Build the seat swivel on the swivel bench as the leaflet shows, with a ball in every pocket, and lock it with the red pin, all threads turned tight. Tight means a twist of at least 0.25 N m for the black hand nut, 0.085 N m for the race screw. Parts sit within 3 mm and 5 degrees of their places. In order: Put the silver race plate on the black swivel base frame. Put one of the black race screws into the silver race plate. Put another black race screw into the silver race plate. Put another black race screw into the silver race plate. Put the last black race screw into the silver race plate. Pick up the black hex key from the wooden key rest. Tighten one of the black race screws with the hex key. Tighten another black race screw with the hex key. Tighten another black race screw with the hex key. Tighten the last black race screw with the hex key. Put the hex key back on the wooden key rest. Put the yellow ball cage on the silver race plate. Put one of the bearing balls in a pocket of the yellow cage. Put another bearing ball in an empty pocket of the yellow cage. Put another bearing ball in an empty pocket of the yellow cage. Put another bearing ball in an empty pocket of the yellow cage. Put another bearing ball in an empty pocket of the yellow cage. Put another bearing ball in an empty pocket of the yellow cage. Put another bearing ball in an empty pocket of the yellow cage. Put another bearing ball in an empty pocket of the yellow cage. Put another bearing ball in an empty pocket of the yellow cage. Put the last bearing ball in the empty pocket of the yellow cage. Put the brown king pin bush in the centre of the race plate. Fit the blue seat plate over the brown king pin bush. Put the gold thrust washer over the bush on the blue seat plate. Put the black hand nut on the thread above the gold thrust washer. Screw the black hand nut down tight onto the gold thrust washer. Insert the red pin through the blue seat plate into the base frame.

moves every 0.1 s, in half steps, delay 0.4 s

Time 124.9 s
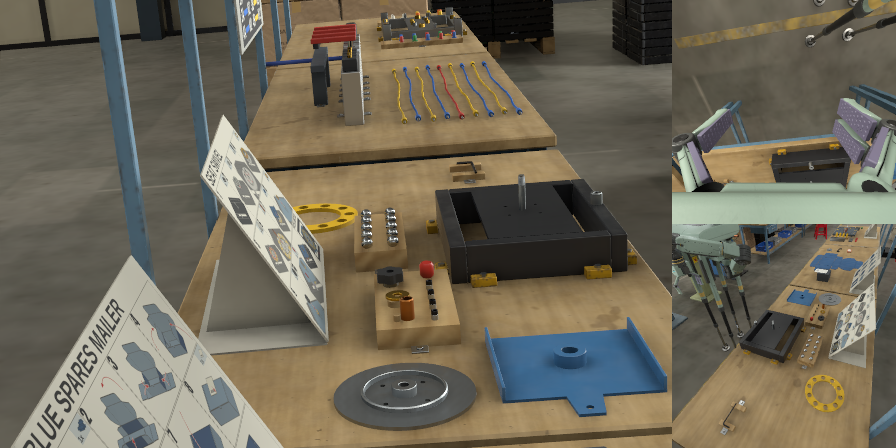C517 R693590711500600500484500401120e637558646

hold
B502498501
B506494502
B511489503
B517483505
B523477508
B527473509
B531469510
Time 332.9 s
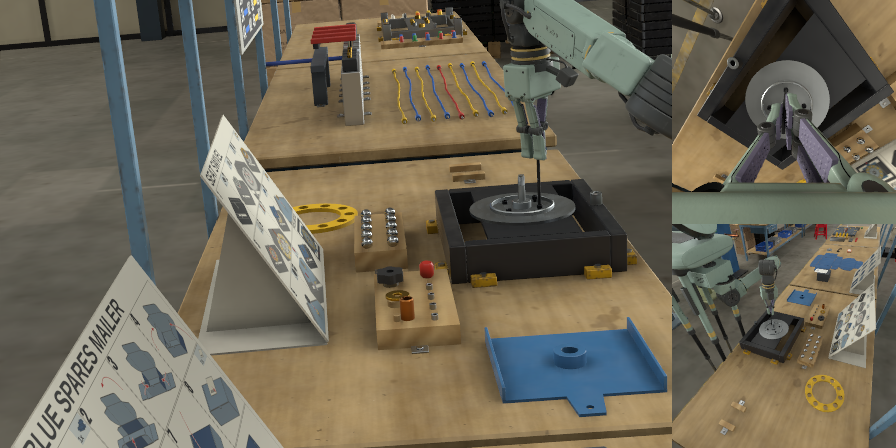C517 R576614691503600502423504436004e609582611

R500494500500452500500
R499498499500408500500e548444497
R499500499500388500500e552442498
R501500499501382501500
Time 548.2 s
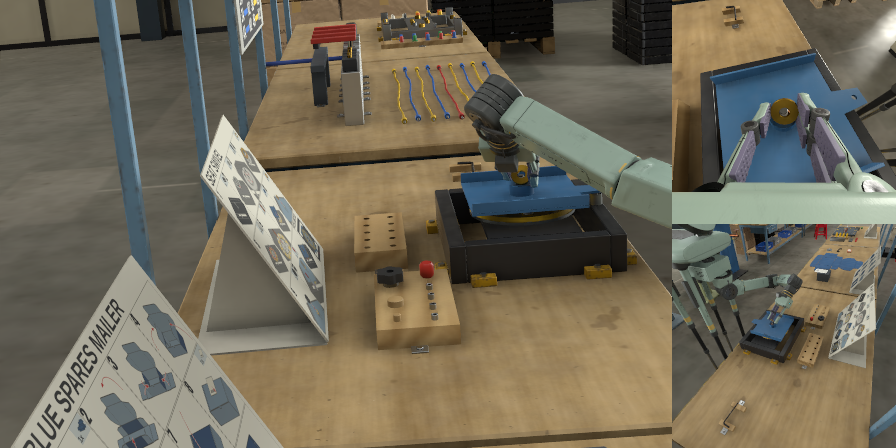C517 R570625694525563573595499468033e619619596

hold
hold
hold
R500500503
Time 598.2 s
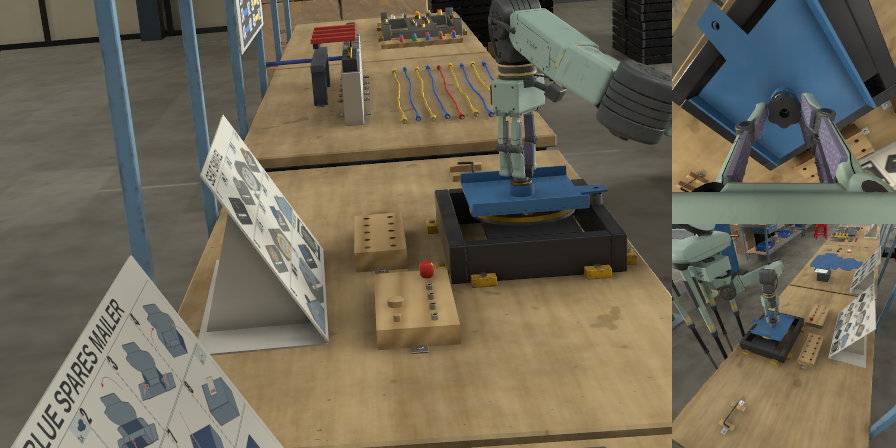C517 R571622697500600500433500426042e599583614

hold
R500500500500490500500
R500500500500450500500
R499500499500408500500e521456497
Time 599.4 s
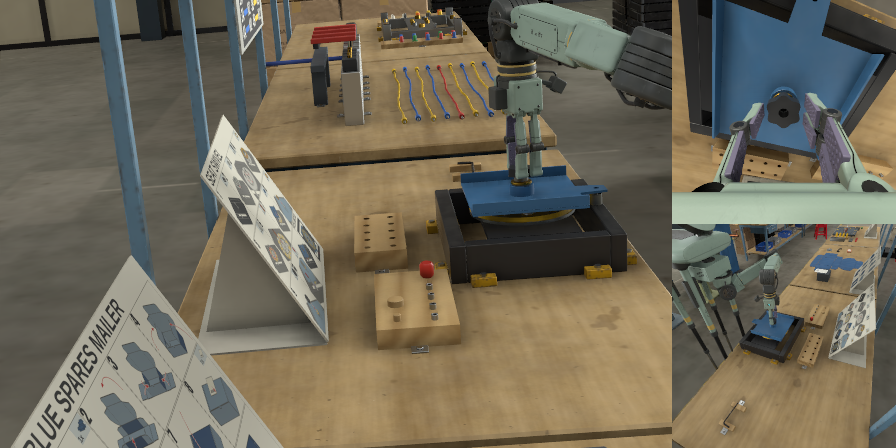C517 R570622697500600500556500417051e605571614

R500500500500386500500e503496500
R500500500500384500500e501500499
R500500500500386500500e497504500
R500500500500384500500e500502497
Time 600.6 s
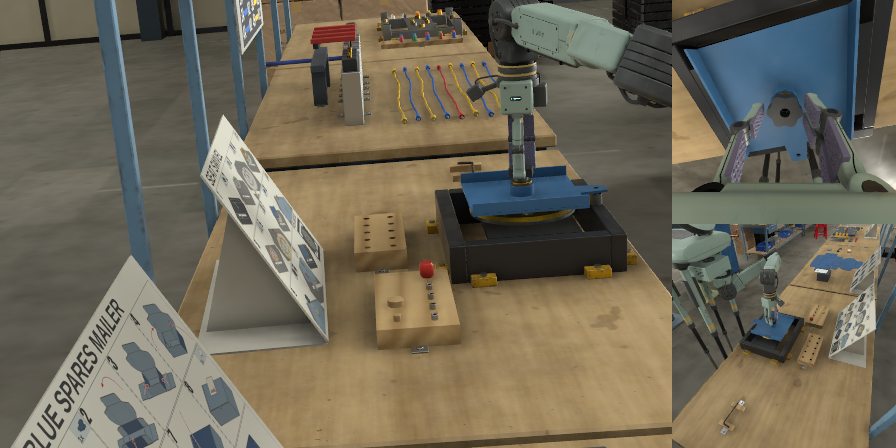C517 R570622697500600500503500600051e605571614

R500500500500384500500e501496501
R501500501500392500500e500500500
R501500501500432500500
R499500501500478500460
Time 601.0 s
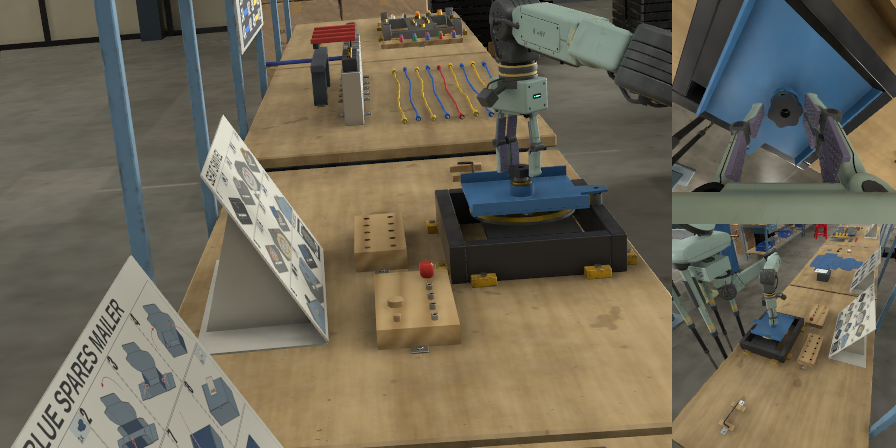C517 R570622697500600500419500558051e605571614

R499500499500498500460
R500500500500500500460
R500500500500500500460
R500500500500500500490
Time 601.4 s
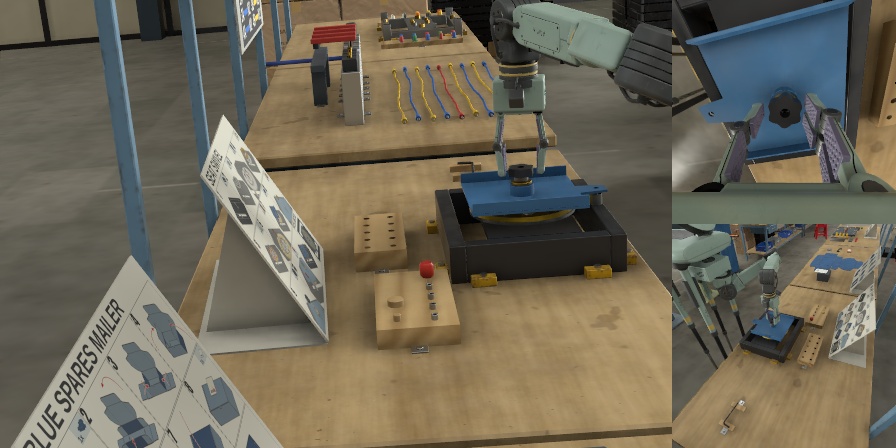C517 R571622697499600500402500521050e605570614

R500500500500500500490
R500500500500508500490
R500500500500550500500e486528498
R500500500500594500500
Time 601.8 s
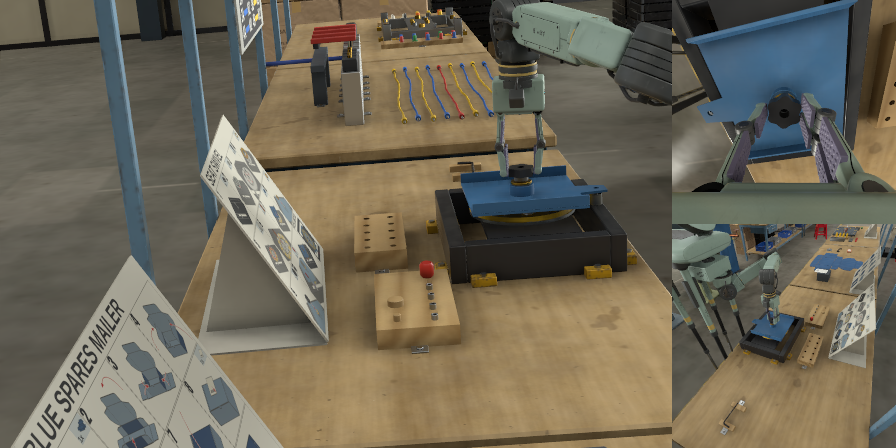C517 R570622697499600500402499520042e605570614

R500500500500612500500
R500500500499616499500e489524501
R500500500499618499500e492518500
R501500499499616499500e497504500
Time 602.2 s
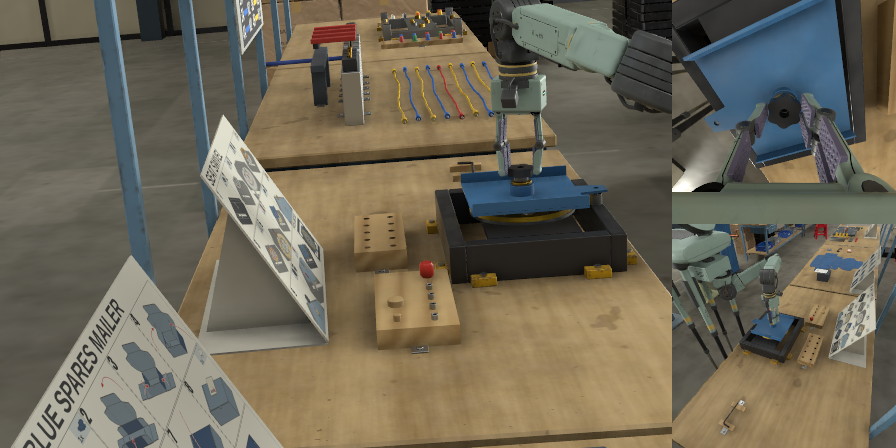C517 R570622697499600500416499554042e603575614

R501500499499618499500e497500503
R501500499499618499500e503494500
R501500499500616500500e503494500
R501500499500616500500e500500500
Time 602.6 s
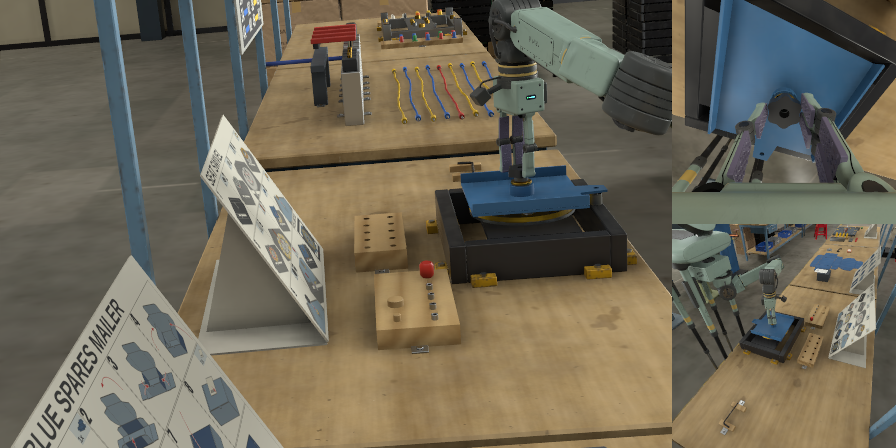C517 R570622697499600500487500599042e601580614

R501500499500616500500e499502501
R501500499499616499500e499500501
R501500499499616501500e501494501
R501500499499616501500e499500501
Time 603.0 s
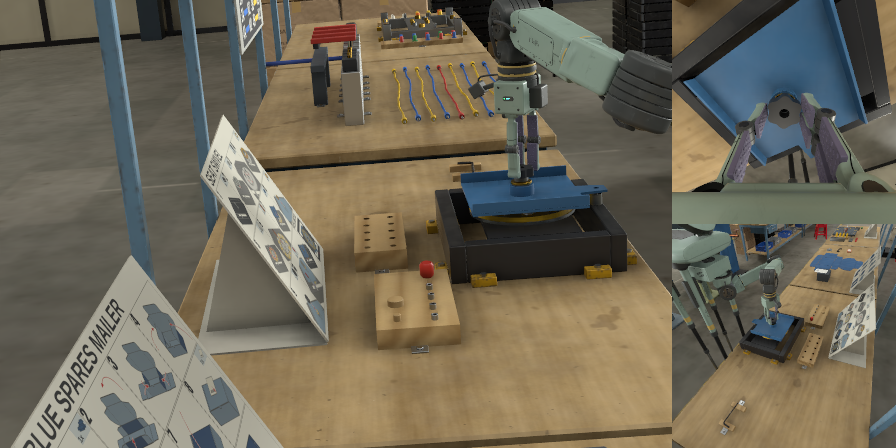C517 R570622697500600501568500573042e601579614

R501500499499618501500e501494501
R500500497499618501500e497506500
R500500497499618501500e500500500
R500500497500618500500e501498499
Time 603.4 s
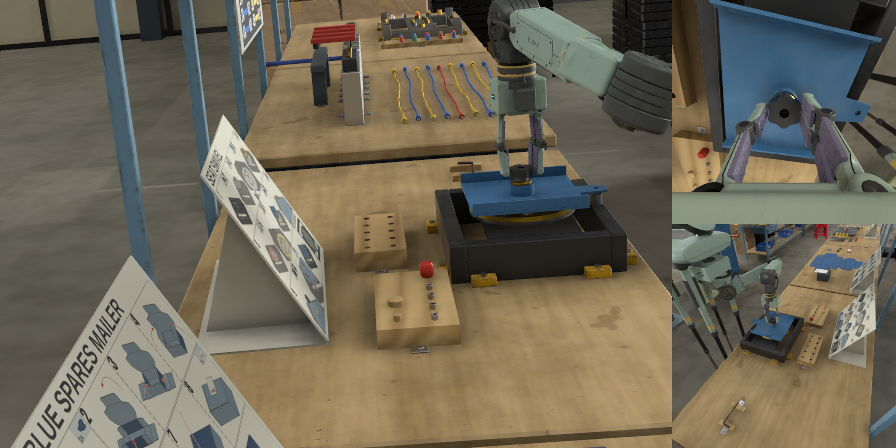C517 R570622697500600501600500494042e601580614

R500500497500616500500e503494500
R500500497500618500500e504492498
R500500497501616501500e501502499
R499500499501610501500e499504501
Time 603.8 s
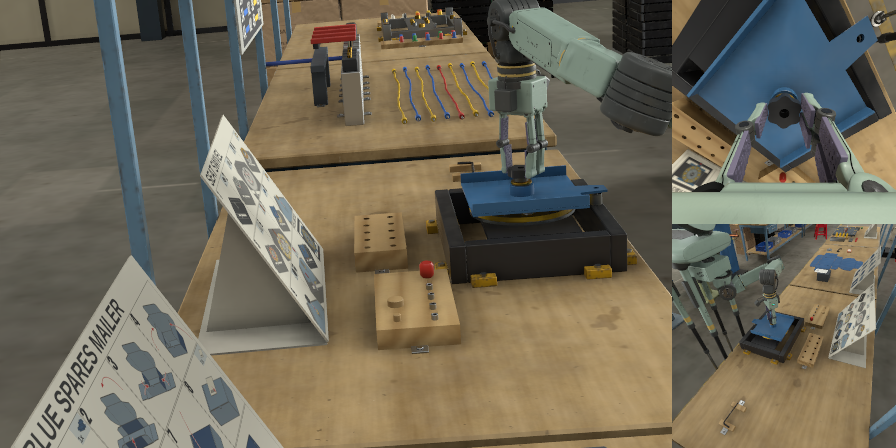C517 R570622697501600500559500420042e600580614

R499500499501586501500e504494498
R499500499501562501500
R499500499500550500500
R499500499500546500500
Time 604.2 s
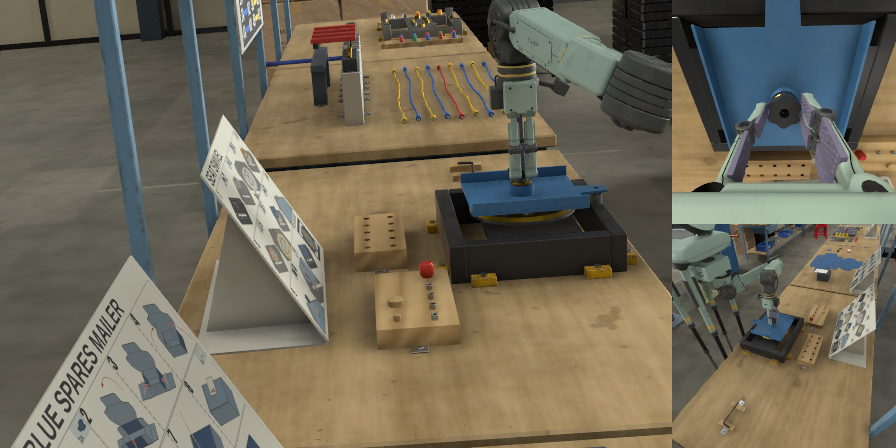C517 R571622697500600500469500405042e600579614

R500500500500548500500
R500500500500546500500
R500500500500530500500
hold
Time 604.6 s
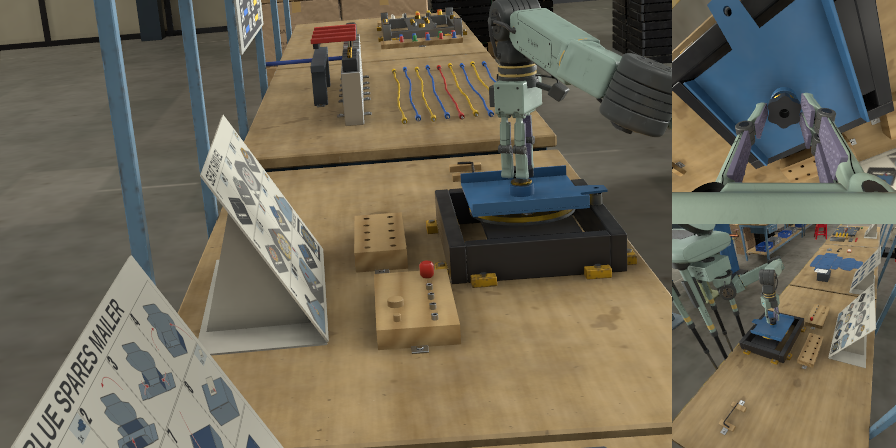C517 R571622697500600500437500422042e600581614

hold
R500500500500504500512
hold
R500500500500502500500
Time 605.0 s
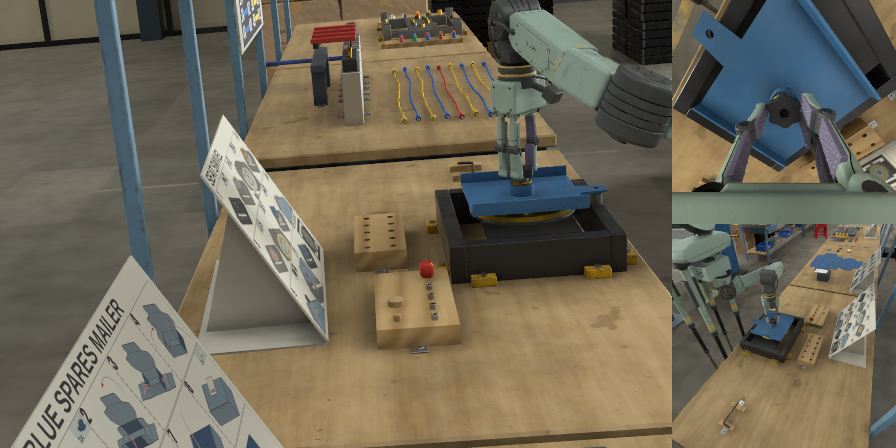C517 R571622697500600500425500434042e598584614

hold
R500498500
R500484500
R497466497
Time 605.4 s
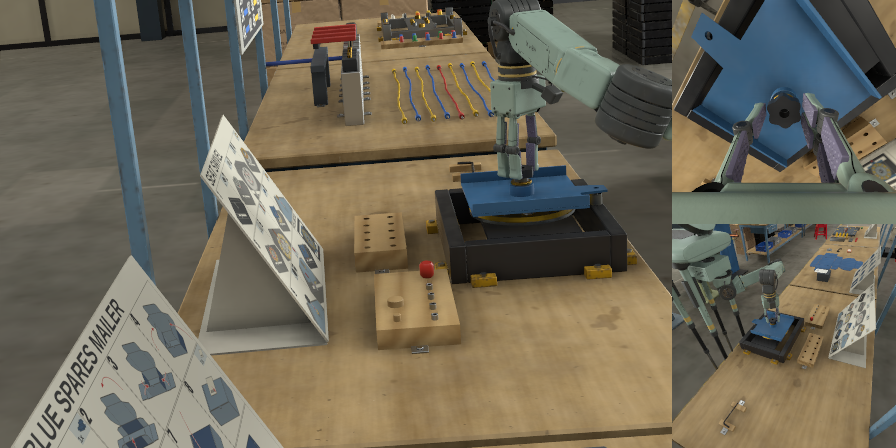C517 R571622697500600500425500434054e598584614

R488440487500494500500
R474428472500488500484e517460499
R450460445500478500500e525476484
R430508422500468500500e538484470
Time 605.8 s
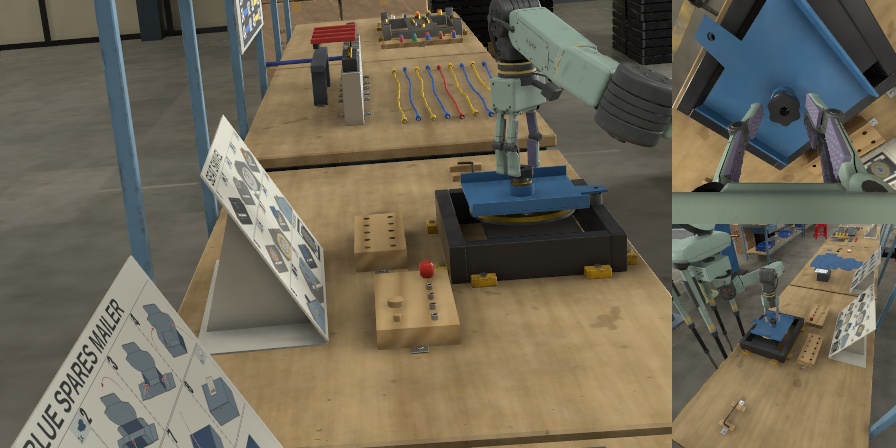C517 R570617697500600500425500434054e599582615

R419538411500464500500e538494467
R421548411499462501500e524512473
R421552411499462501500e513522479
R420552412499464501500
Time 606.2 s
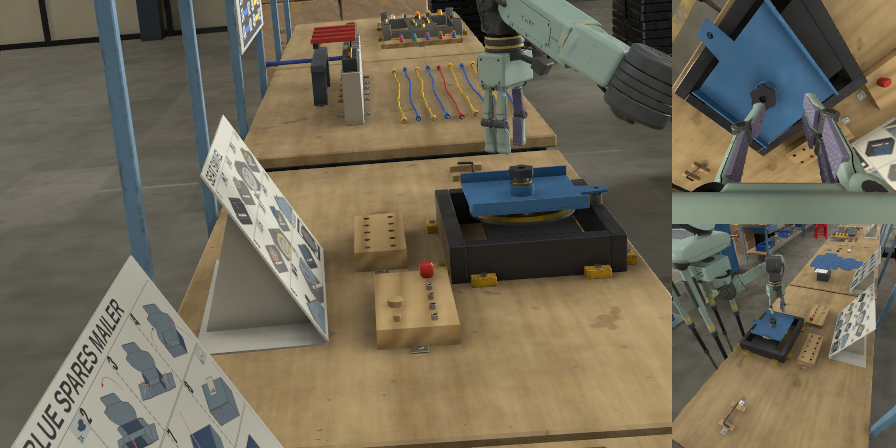C517 R560611686500600500436500423041e604577612

R420550412499464501500
R420552410499464501500
R424550416499466501500
R434546427499470501500
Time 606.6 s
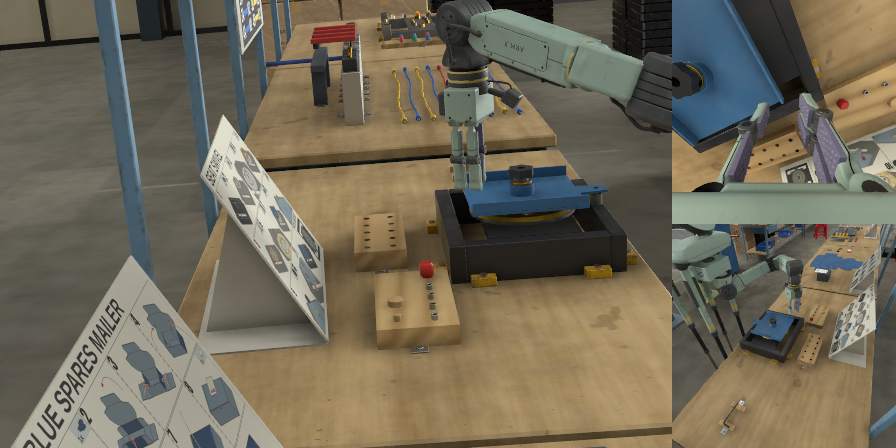C517 R541622665501600500462500407038e607580607

R456542450499478501500
R479534476
R493520493
R499508499499498501500
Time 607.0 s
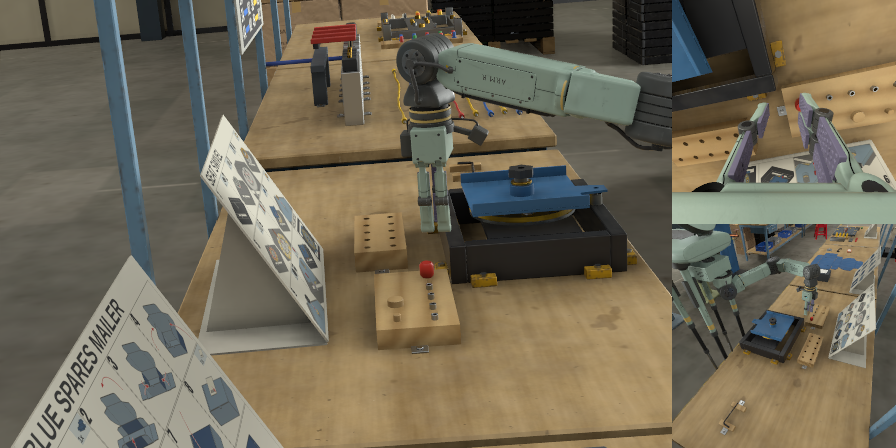C517 R526632648501600501485501401038e605586607

hold
hold
hold
R499510504
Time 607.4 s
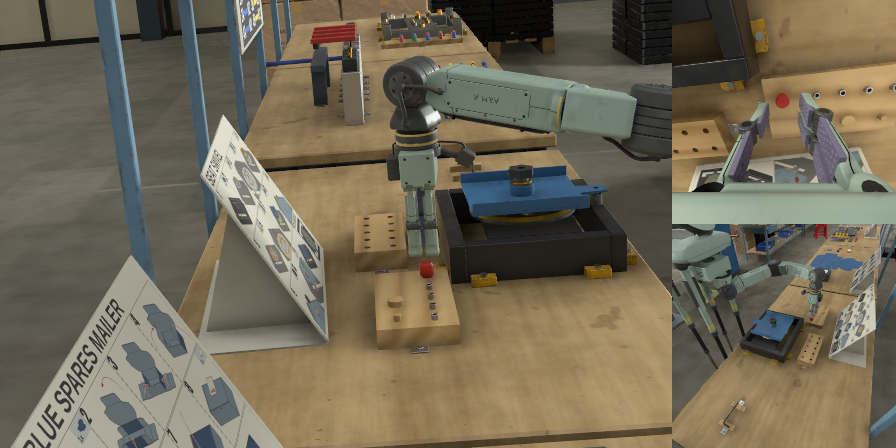C517 R524636646501600500488500401038e604588607

R499520504
R500534503
R501542501
R500536500
R500526500500500500462
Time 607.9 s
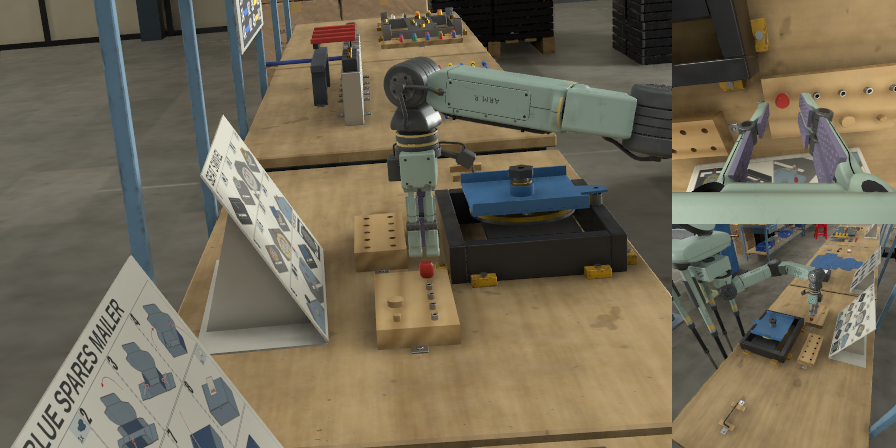C517 R524637646501600500488500401038e604589607

R500512500
hold
hold
hold
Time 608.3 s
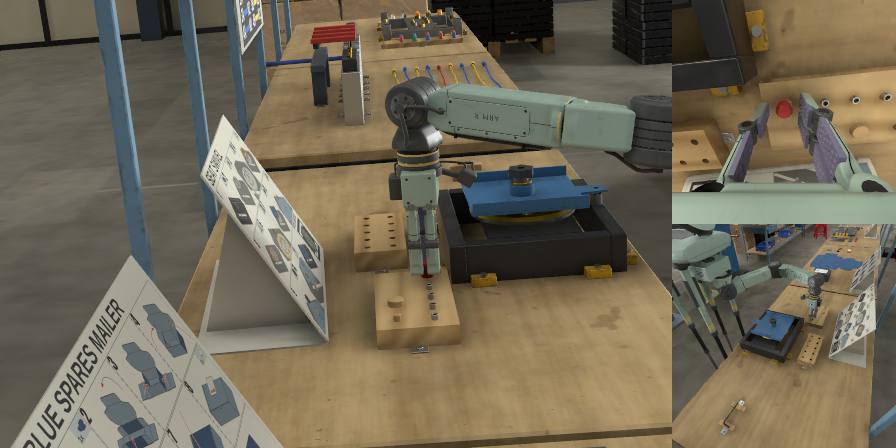C517 R524645647501600500488500401038e604592606

hold
hold
hold
hold
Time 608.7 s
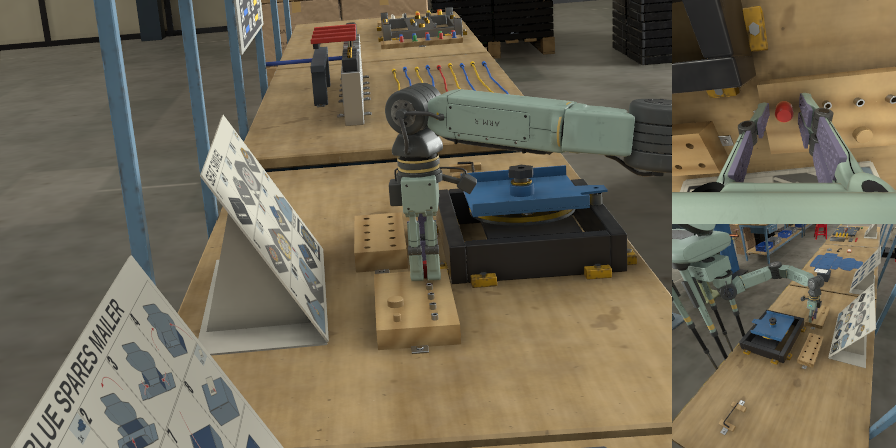C517 R524646647501600500488500401037e604593606

hold
hold
hold
R500498500
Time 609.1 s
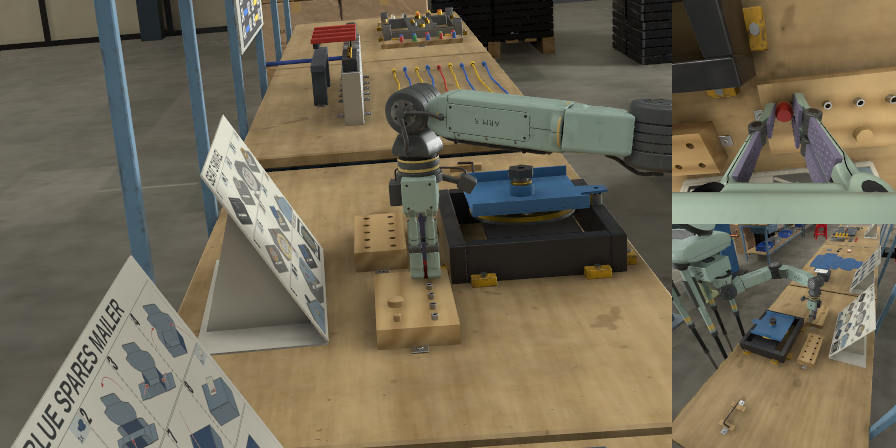C517 R524646647501600500488500401020e604593606

R500484500
R500468500
R500452500
R501440501
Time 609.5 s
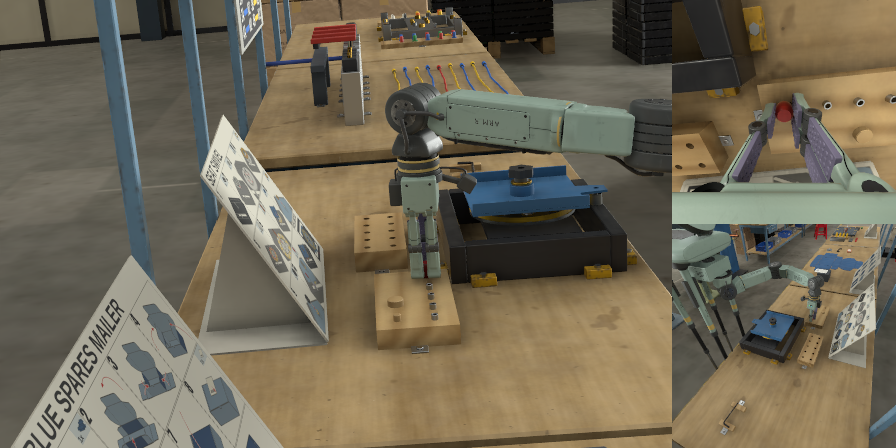C517 R524646647501600500488500401020e604593606

R504438504
R510438507
R519440512
R529444518
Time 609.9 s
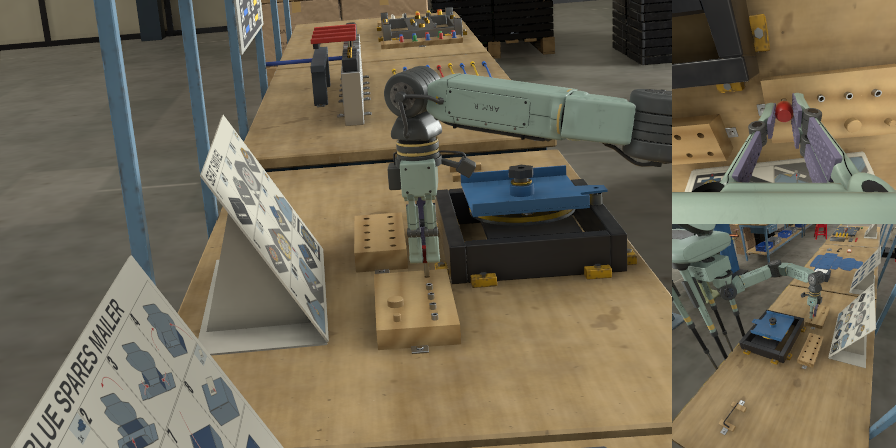C517 R525636647500600500488500401020e604588607

R549450533
R569456546
R588470557
R598484564
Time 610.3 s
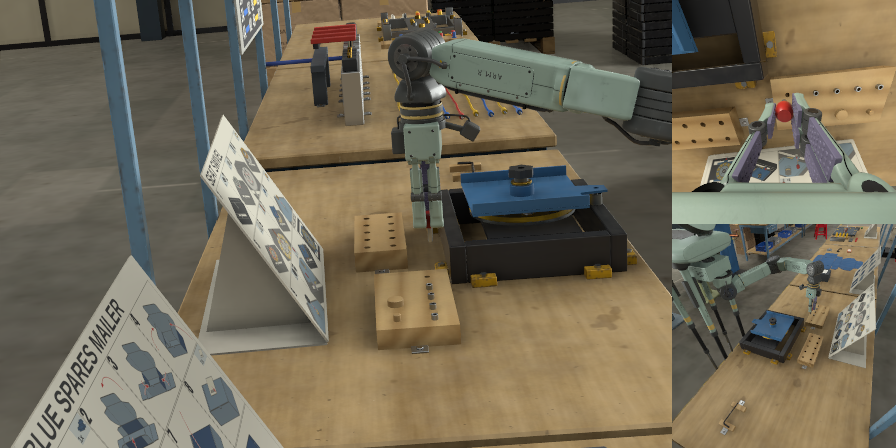C517 R530622650500600500488500401020e606581608

R603492565
R604494566
R607494569e524482492
R606492571e518476498
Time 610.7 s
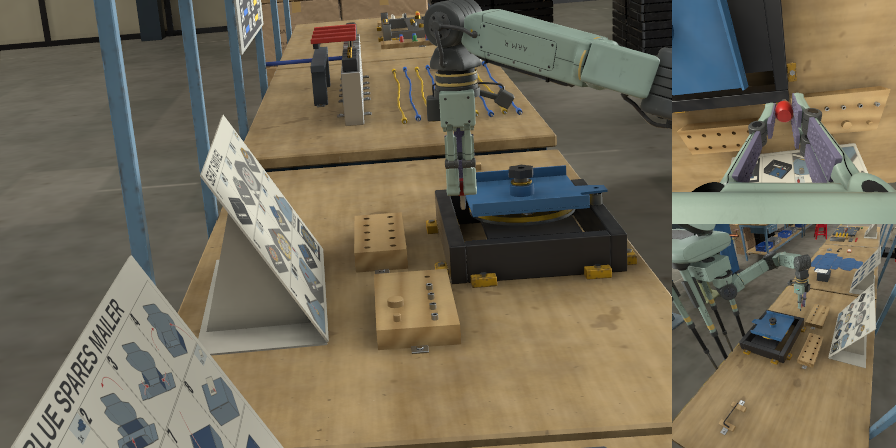C517 R549616663499600499488499401020e613577604

R604492569e513474504
R606494571e508470509
R607494569
R603496568
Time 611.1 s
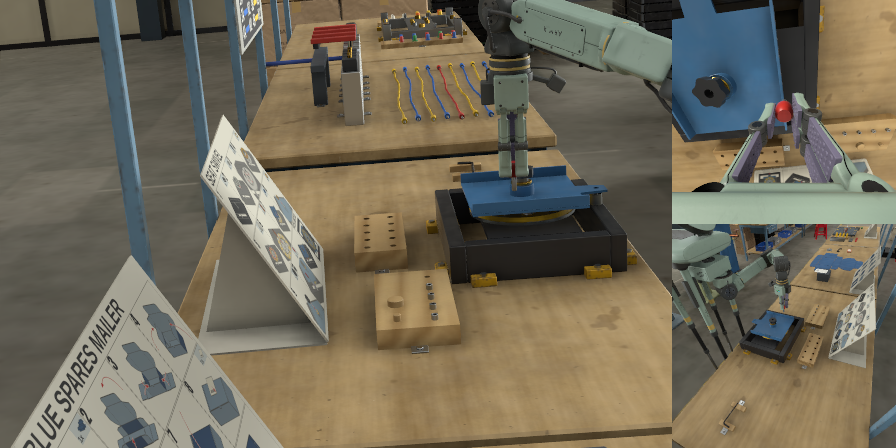C517 R569615676499600499488499401020e618572602

R591514560e467506519
R574534550e460518518
R544542529e475516510
R519536512
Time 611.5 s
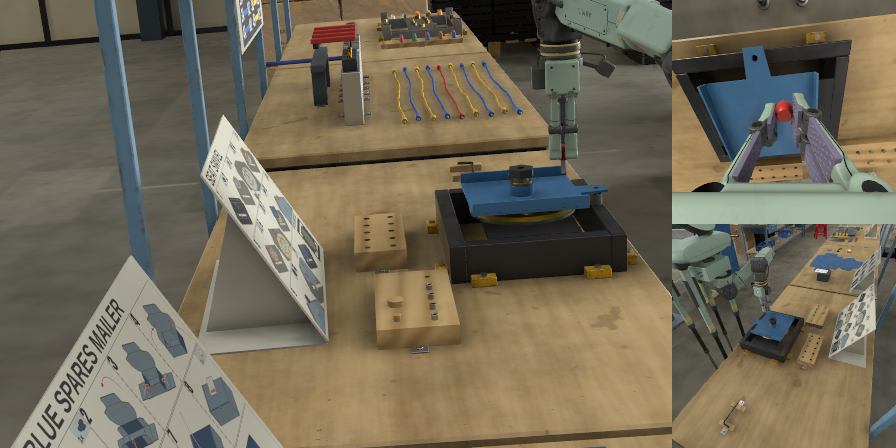C517 R594614692499600499488499401020e619565606

R504520504
hold
hold
R500500500
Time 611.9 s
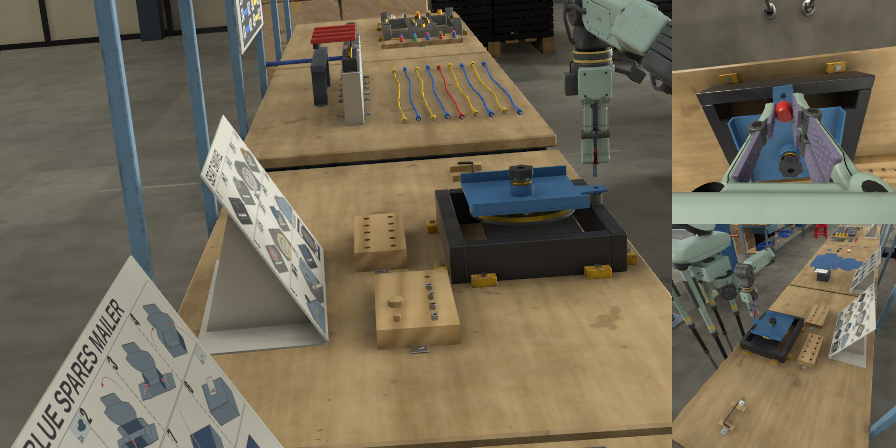C517 R602621697500600499488499401020e613568608

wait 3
R500502500
R499506499
R499510499
R499508499
R500506500
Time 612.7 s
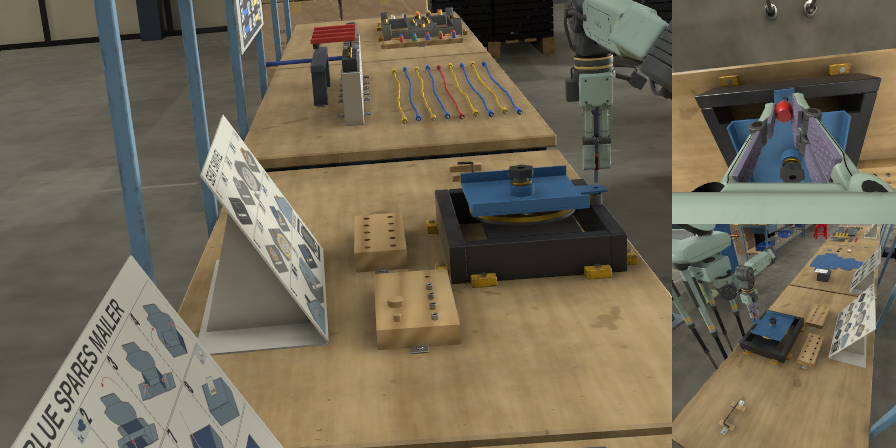C517 R602622697501600500488500401020e613569608

R500506500
R500508500
R500506500
R500504500
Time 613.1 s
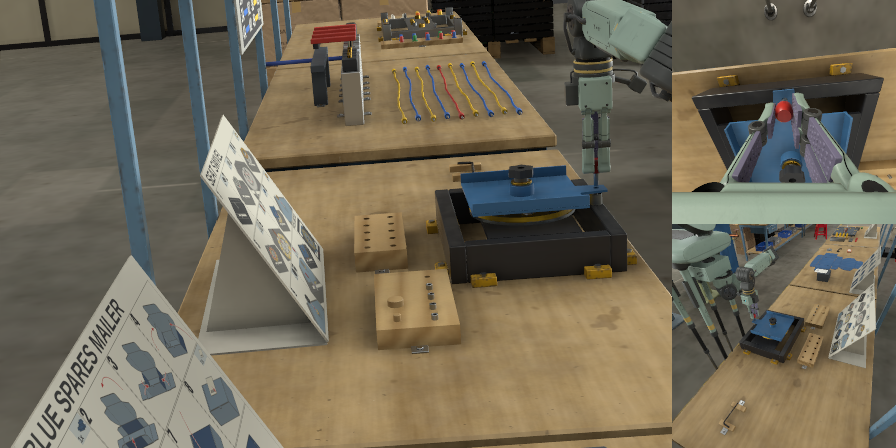C517 R602624697501600500488500401020e613569608

R500504500
R500504500
R500504500
R500506500
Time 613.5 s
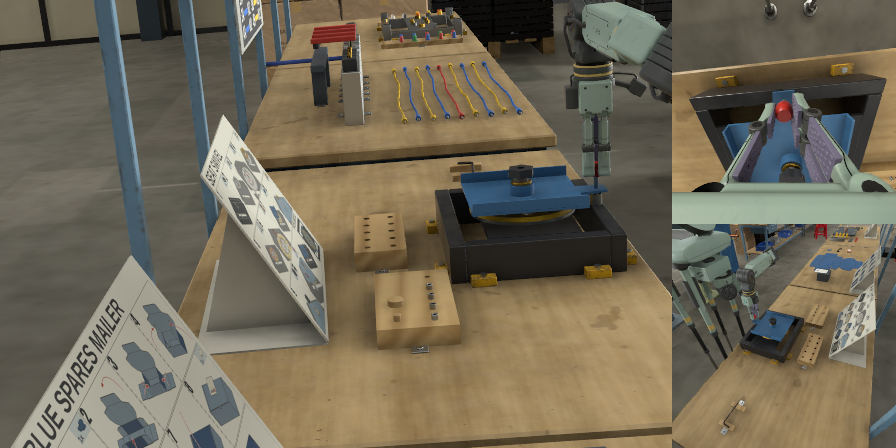C517 R602625697501600500488500401020e612570608

R500506500
R500506500
R500508500
R500510500
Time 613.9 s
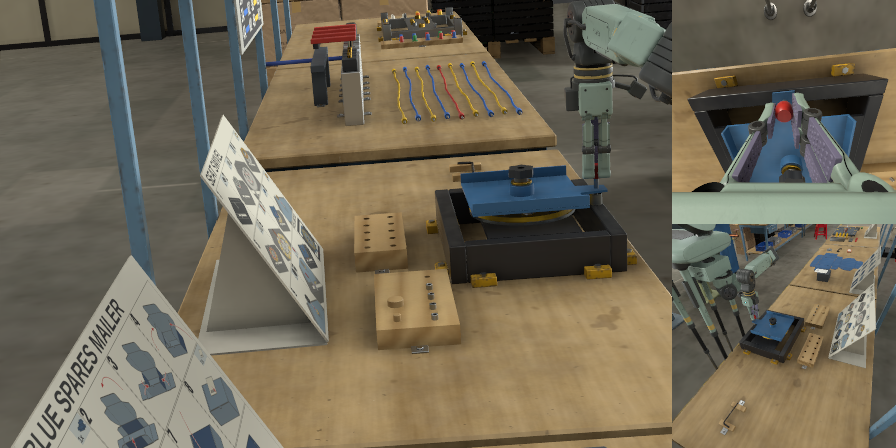C517 R602626697501600500488500401020e612570607

R500510500
R500508500
R500508500
R500506500
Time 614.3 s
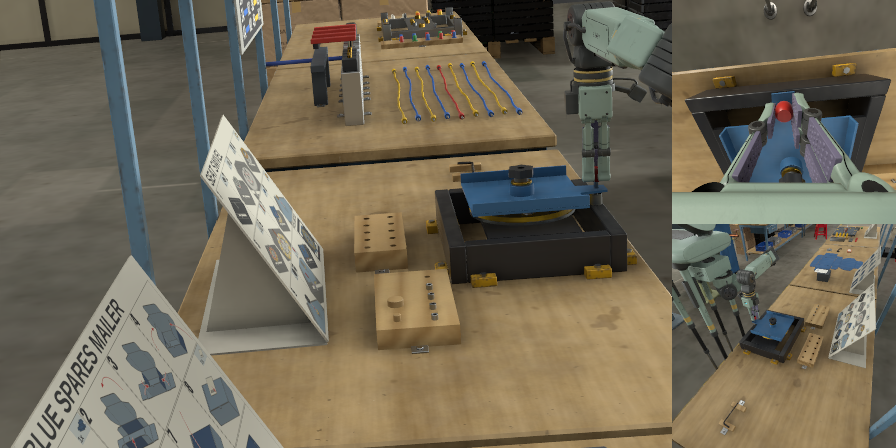C517 R602628697501600500488500401020e612571607

R500506500
R500504500
R500502500
hold
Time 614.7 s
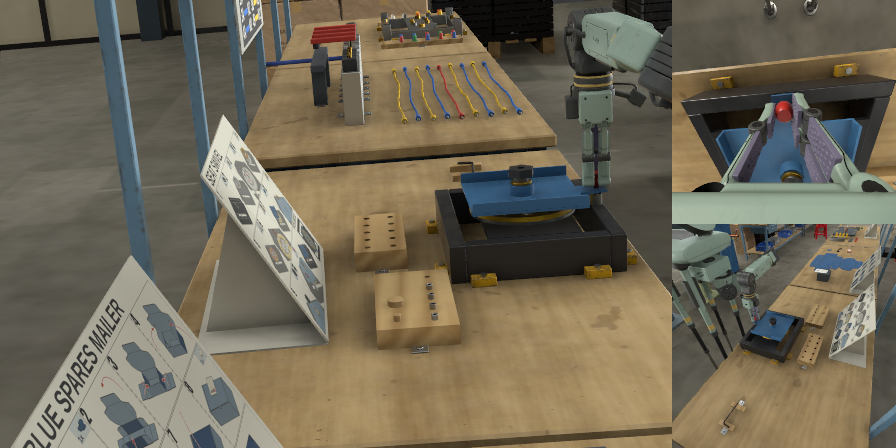C517 R602630697501600500488500401020e612572607

hold
R500502500500500500520
hold
hold
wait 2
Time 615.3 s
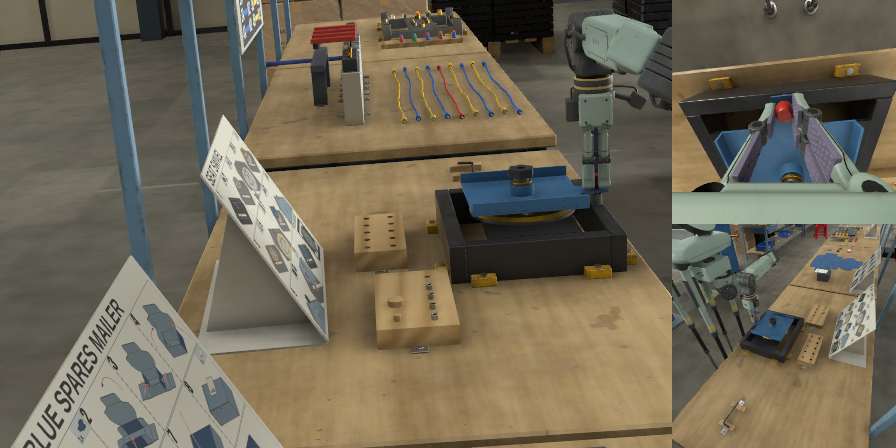C517 R602630697501600500488500401020e612572607

hold
R500492500
R500480500
R500460500
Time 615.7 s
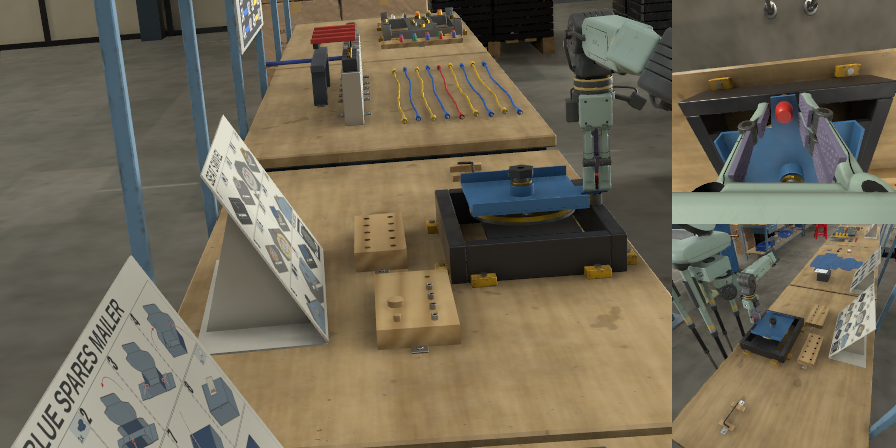C517 R602630697501600500488500401040e612572607

R497434500
R486414501500500500540e509470508
R467402500e505466515
R453408501e498468520
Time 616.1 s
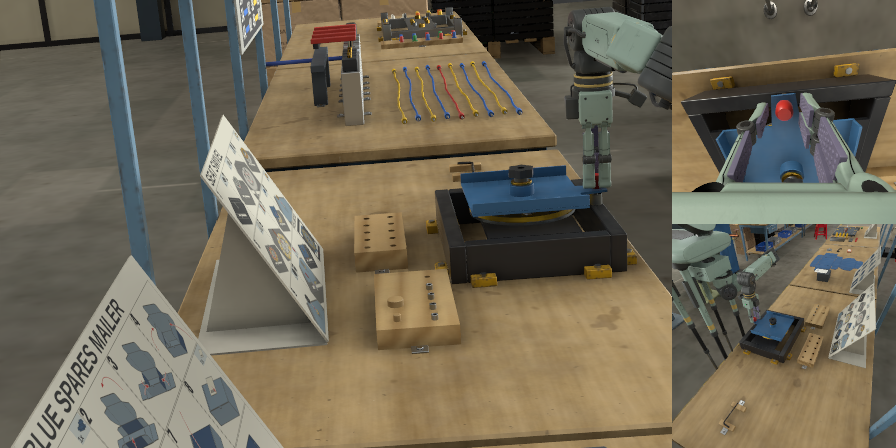C517 R602626697500600500488500401040e612571607

R446422500
R449440500
R465462501
R480478501
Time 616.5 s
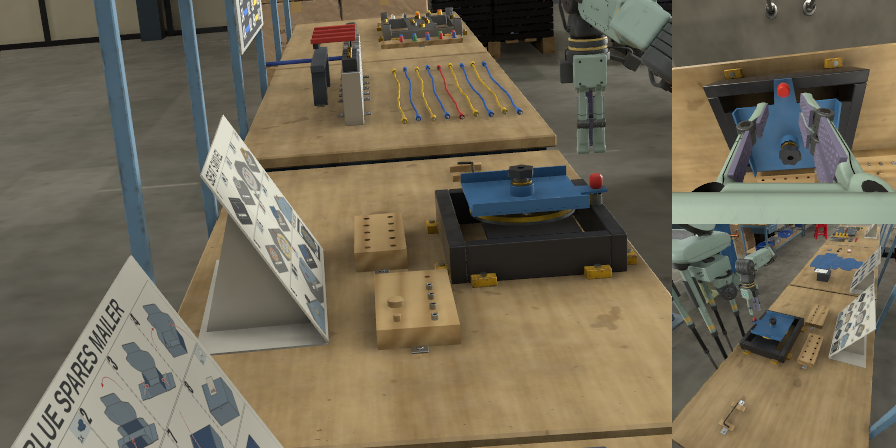C517 R596606697500600500488500401040e613564610

hold
hold
hold
hold
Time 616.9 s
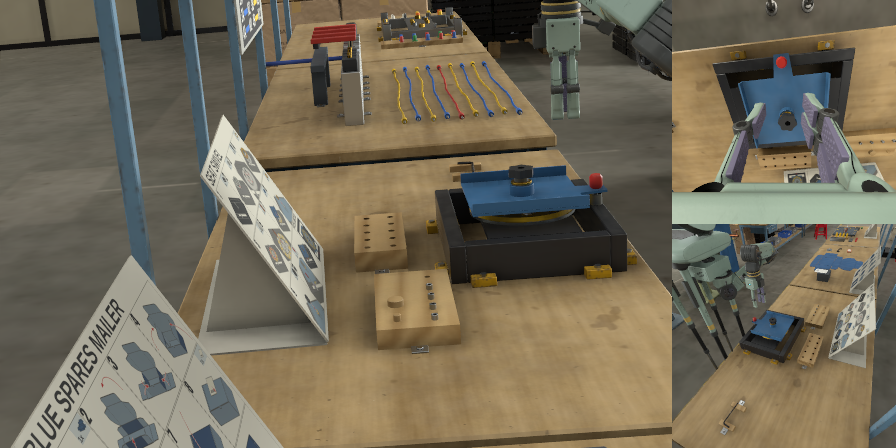C517 R588597697501600500488500401054e611562614

hold
hold
hold
hold
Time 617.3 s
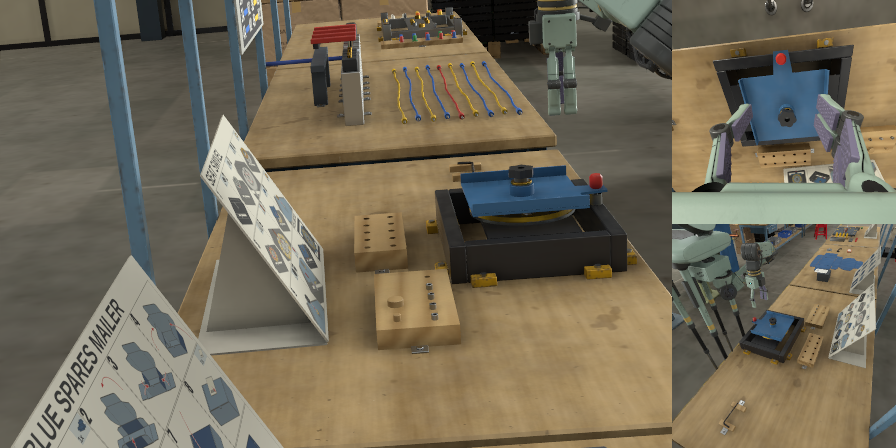C517 R588597697500600500488500401080e611561614

hold
hold
hold
hold
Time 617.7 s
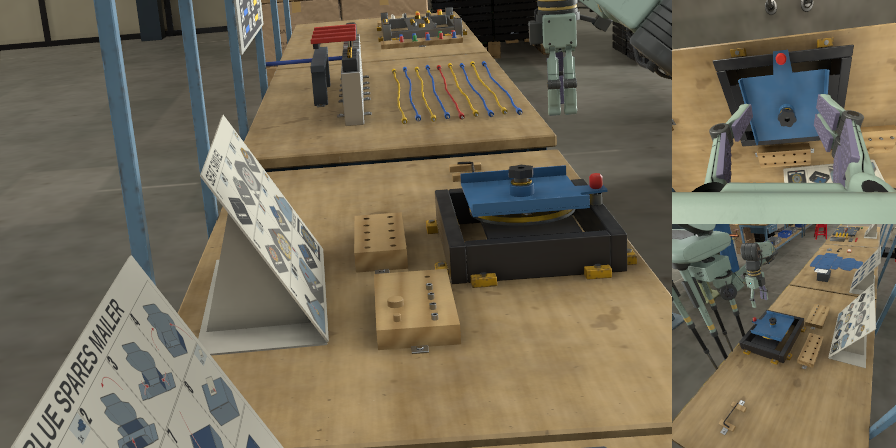C517 R588597697500600500488500401080e611561614

hold
hold
hold
hold
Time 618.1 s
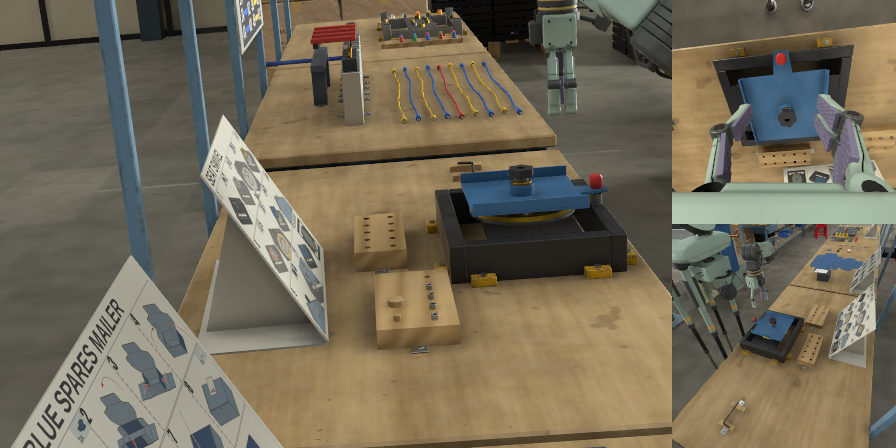C517 R588597697500600500488500401080e611561614

done
